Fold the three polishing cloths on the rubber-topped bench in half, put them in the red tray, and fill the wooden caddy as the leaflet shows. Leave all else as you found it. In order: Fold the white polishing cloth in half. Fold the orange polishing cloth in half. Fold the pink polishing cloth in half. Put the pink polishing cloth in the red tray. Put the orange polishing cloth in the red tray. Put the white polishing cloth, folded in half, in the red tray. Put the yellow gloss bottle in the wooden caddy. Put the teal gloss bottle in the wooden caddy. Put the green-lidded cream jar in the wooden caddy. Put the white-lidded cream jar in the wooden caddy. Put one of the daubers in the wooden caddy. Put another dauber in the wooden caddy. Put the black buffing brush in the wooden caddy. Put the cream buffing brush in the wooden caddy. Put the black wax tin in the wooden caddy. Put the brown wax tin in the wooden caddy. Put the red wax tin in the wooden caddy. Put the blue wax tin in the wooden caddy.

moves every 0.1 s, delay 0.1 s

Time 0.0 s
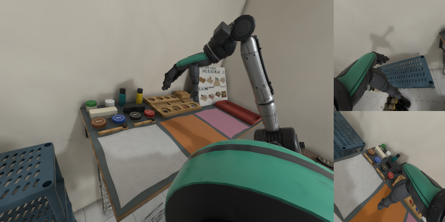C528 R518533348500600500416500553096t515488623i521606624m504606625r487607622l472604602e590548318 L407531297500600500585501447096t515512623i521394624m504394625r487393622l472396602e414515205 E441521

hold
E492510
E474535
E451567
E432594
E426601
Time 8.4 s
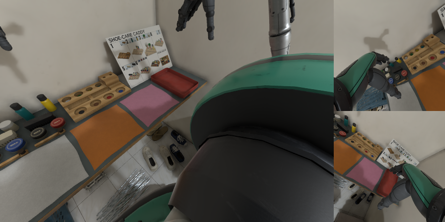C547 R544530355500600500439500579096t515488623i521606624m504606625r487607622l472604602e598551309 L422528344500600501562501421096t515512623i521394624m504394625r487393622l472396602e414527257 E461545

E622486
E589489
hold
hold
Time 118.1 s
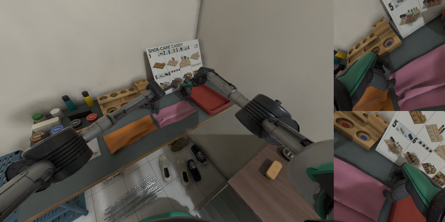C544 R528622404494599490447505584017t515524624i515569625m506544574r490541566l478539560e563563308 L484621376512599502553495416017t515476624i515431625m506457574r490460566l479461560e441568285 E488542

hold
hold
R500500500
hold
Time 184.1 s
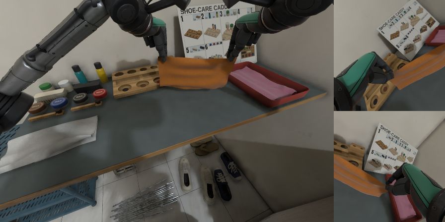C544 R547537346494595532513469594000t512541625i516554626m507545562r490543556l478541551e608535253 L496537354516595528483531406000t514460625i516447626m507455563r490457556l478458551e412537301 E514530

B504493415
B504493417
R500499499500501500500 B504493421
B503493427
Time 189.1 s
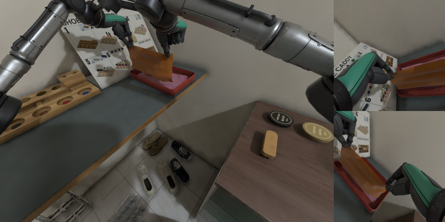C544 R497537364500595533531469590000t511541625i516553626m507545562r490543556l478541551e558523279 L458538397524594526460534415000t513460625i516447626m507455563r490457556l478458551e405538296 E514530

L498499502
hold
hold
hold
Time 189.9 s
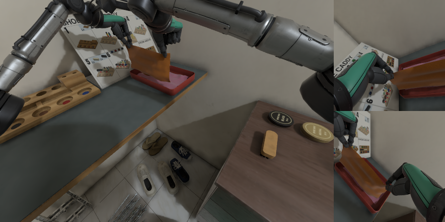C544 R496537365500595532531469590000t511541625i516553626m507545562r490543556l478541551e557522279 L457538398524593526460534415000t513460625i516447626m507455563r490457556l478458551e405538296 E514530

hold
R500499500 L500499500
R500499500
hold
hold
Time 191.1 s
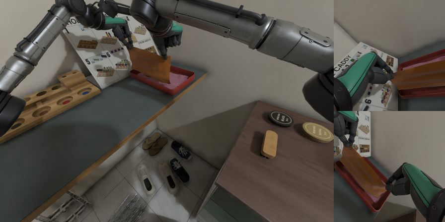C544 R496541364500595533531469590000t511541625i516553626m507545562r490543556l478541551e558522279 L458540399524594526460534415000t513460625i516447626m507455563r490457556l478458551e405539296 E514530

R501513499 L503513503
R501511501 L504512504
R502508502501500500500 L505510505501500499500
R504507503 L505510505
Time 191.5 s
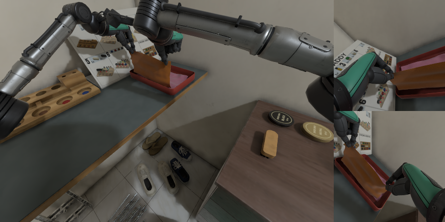C544 R497545364500595533531469590000t511541625i516553626m507545562r490543556l478541551e560523279 L459545400524593526460534415000t513460625i516447626m507455563r490457556l478458551e405541296 E514530

R504507504501500500500 L506509506501500499500
R506506506 L506508507
R506505506 L506507507501499500500
R507505507501501499500 L506506507502499500500
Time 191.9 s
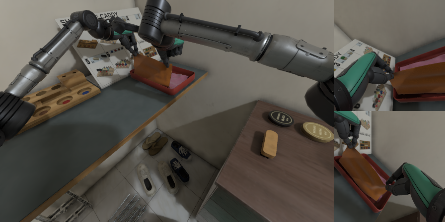C544 R498548366500594534531468589000t511541625i516553626m507545562r490543556l478541551e560525279 L462549403525593527460536416000t513460625i516447626m507455563r490457556l478458551e407542297 E514530

R508504508 L507505507
R509504509 L507505508
R510503511 L508504508501499499500
R511502512501500500500 L508503509502499499500
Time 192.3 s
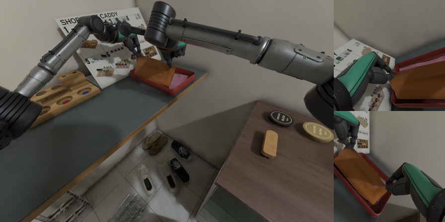C544 R502550370502594534532467589000t511541625i516553626m507545562r490543556l478541551e561526279 L465551406525592529461537416000t513460625i516447626m507455563r490457556l478458551e411543299 E514530

R511501512501501500500 L507503509
R510501510501501500500 L507502508
R506501508 L505501506501499500500
R504500504 L503500503
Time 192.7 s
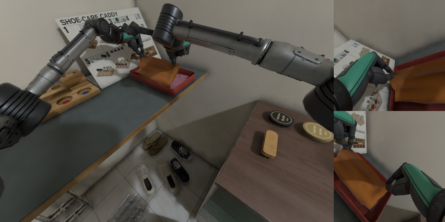C544 R506551375502594535532466588000t511541625i516553626m507545562r490543556l478541551e561527279 L468553409525592530462538416000t513460625i516447626m507455563r490457556l478458551e414543301 E514530

R501499501
hold
hold
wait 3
R503500502 L502500502
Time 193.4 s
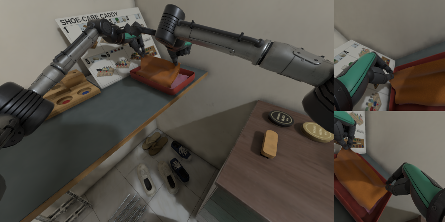C544 R506551375502594535532466588000t511541625i516553626m507545562r490543556l478541551e561527279 L468553410525592531462539416000t513460625i516447626m507455563r490457556l478458551e414544301 E514530

R505501506 L504501505501501500500
R509503510501500500500e500499500 L507502508501501499500
R510505512 L510504510501500499500
R512506512 L510505511502499499500
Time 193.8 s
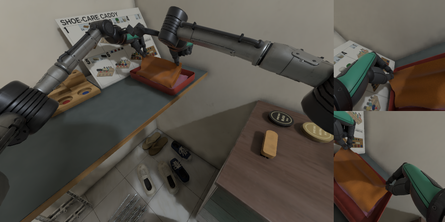C544 R509552379502593536532465588000t511541625i516553626m507545562r490543556l478541551e561528279 L471554413526591532462540417000t513460625i516447626m507455563r490457556l478458551e418544303 E514530

R511508511501500500500 L510507510
R511507511 L508507510502500500500
R509508510501500499500 L508506510
R509509510 L508507509502500499500
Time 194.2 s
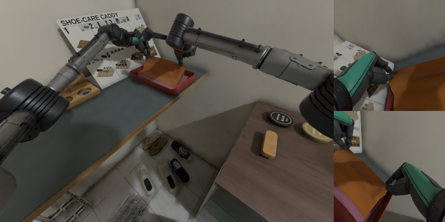C544 R514556384502593537532465588000t511541625i516553626m507545562r490543556l478541551e561530280 L474557417526590534462542417000t513460625i516447626m507455563r490457556l478458551e424544305 E514530

R508510510501501500500 L508508509501499499500
R509511510501501500500 L508511509501499500500
R508512509 L508511508501499500500
R507513507501501500500 L506512507501499500500
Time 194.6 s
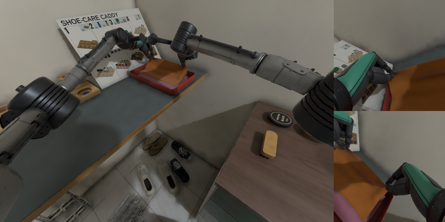C544 R517560388503593537533464587000t511541625i516553626m507545562r490543556l478541551e560532280 L478561421527590535463543418000t513460625i516447626m507455563r490457556l478458551e430544306 E514530

R506513505 L505511506
R503513503 L504511504501499500500
R502513502 L503511503
R501512501501500499500 L502512502502500499500
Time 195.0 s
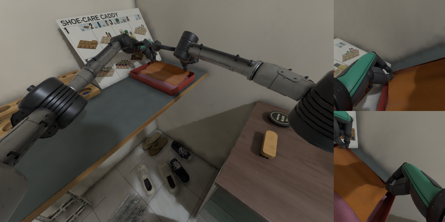C544 R519566390503592538534463587000t511541625i516553626m507545562r490543556l478541551e560535280 L479566423526589536464544417000t513460625i516448626m507455563r490457556l478458551e433545306 E514530

R501511500 L501511501
R501510500 L500509500
R500508500 L500506500
Re500498500
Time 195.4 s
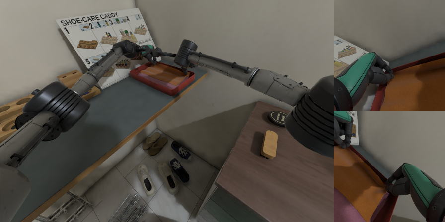C544 R519570390504592539533462586000t512541625i516553626m507545562r490543556l478541551e560537280 L480570423528589537464545418000t513460625i516448626m507455563r490457556l478458551e433547306 E514530

L500501500
hold
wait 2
R500500499t505517494i503482493m500500501r500500501 Lt503482493i503517493m500500501r500500501
R499500498t504505497i501494497m500499505r500499502l500499501 L499499499t503494497i501505497m500501505r500501502l501501503
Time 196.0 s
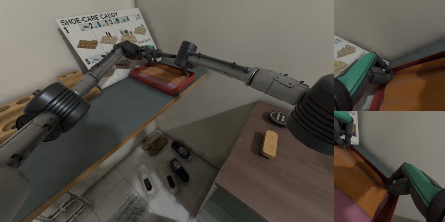C544 R519570390504592539533462586000t512541625i516553626m507545562r490543556l478541551e560536280 L480570423528589537464545418000t513460625i516448626m507455563r490457556l478458551e433547306 E514530

Rt503492499i498508499m500497508r500499505l501498505 L499499498t502508499i499490500m500502508r500502505l501502507
R498499498t501487500i495514500m500499507r500498505l501498508 L499499497t501513499i497486499m500500506r500502508l500502505
R498499498t503485500i497514499m500500506r500499504 L499500498t501514500i497486499m500500506
R498499498t500491501i498509500m500500503 L498499498t500508500i498492500m500500502r500501505l500500502
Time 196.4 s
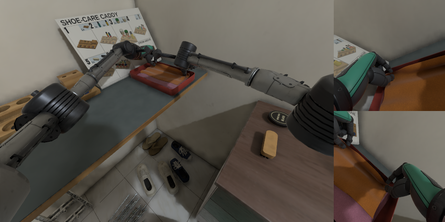C544 R518570389504592539533462586005t515532624i516562626m507543570r490542561l479539557e560536280 L479570423527589537464545418006t515468624i516438625m507456570r490459562l478460557e432548306 E514530

R499498498t500497500m500500502r500500502 Li500498500m500500502r500500502
Rm500500502r500500502l500500501 L499498498m500500502
R500498499t500501500r500500502 L499498498i500501500r500500501l501500501
R500498499i500499500r500500502
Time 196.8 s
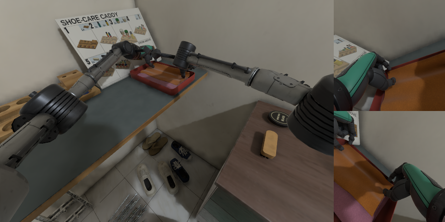C544 R518570389504592539533462586014t515527624i515567625m507543574r490541564l479539559e560536280 L479569422528589537465545418014t515473624i515433625m507456574r490460566l478460558e431548305 E514530

hold
Rr500499501 Ll500500501
Rr500499501
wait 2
R500498499 L500497500
R500495499 L500495500
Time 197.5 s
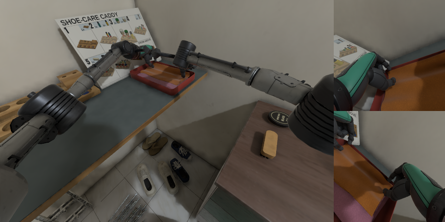C544 R518569389504592539533462586013t515527624i515566625m507543574r490540566l479539560e561536280 L479569422528589537464545418014t515473624i515433625m507456574r490460566l478461560e431548305 E514530

R500491500 L500491499
R500488500 L501488499
R500485499 L501485499
R500483499 L500483499e498490501
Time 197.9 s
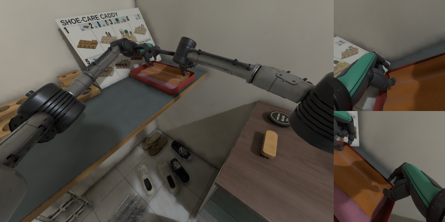C544 R518566389504592539533462586013t515527624i515566625m507543574r490540566l479539560e561534280 L479566422528589537464545418014t515473624i515433625m507456574r490460566l478461560e431547306 E514530

R500481497499500501500 L499481497499500500500
R498480494499499501500 L498479494
R497477490 L497477489498500501500
R496476487499499500500 L496476487
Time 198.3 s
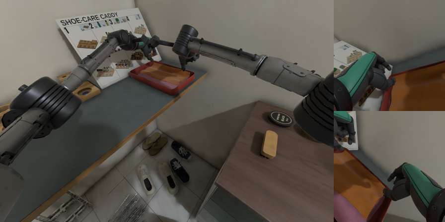C544 R518558387503592538533463587013t515527624i515566625m507543574r490540566l479539560e562531280 L478558420527589536464545418014t515473624i515433625m507456574r490460566l478461560e428543306 E514530

R496478487 L496478488498500501500
R497483490 L497483490
R498491495 L498490494
hold
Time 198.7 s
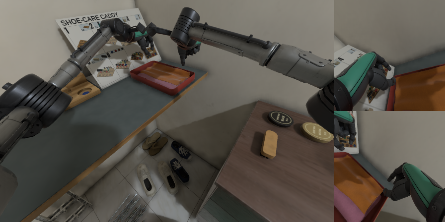C544 R516551383503593537533464587013t515527624i515566625m507543574r490540566l479539560e564528279 L477550416526590535464542417014t515473624i515433625m507456574r490460566l478461560e424541305 E514530

hold
hold
R500499499
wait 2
R501500494499499500500t500496500i500504500e506496499 L499500491499499501500t500504500i500496500
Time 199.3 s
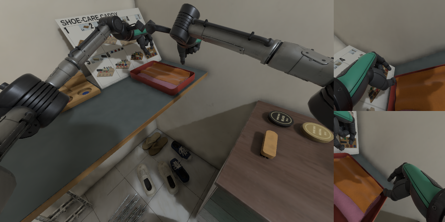C544 R516550382503593537533464587013t515527624i515566625m507543574r490540566l479539560e564528279 L477550416526590534464542417014t515473624i515433625m507456574r490460566l478461560e424541305 E514530

R501500487497498501500 L498500481497499501500
R502499479495498501500i500504500 L496500469494498502500
R502500473494498502500 L495499460493498502500e469500487
R503500470493498502500t500499500 L494500456492497503500
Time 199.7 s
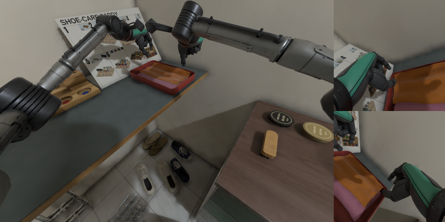C544 R516550376501594533531468590019t515523624i515570625m507543574r490540566l479539560e570527278 L476550407524592530465537414019t515477624i515430625m507456574r490460567l478461560e414542301 E514530

R503501469493498502500 L494500455492497503500
R503501470493497502500 L495501455491498503500
R503501470493497502500 L495501455491498502500
R503500470492497502500 L495500455491498502500
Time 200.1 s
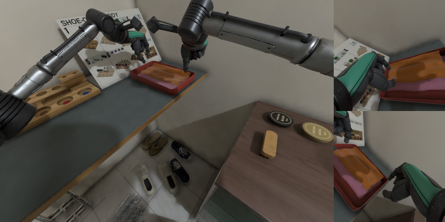C544 R517551364497597525529477593019t515523624i515571625m507543574r490540566l479539560e578528275 L473551389519596522467527410020t515477624i515430625m507456574r490460567l478461560e403542295 E514530

R502500470492498502500e515497493 L495500455491497503500
R502500470493498502500 L494500455491497503500
R502500470493498502500 L494500455491498503500
R503500470493497502500 L495500456491498503500e484493487
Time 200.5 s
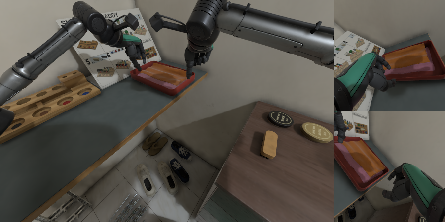C543 R518551353494598517526485595020t515523624i515571625m507543574r490540566l479539560e583527273 L471551373516598514470518406020t515477624i515430625m507456574r490460567l478461560e397542291 E514530

R502500471493497502500 L495500457491498503500
R502501476494498501500 L496500464492498502500
R502500482495499501500 L497499473494499502500
R501500490 L498500486
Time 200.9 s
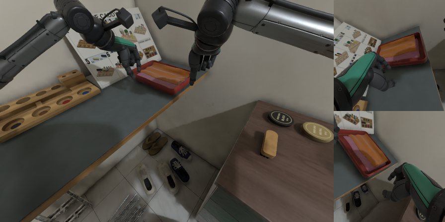C544 R518551342491599509523494597020t515523624i515571625m507543574r490540566l479539560e588528270 L468551356512599504473507404020t515477624i515430625m507456574r490460567l478461560e391539286 E514530

L499500495498500501500
hold
hold
hold
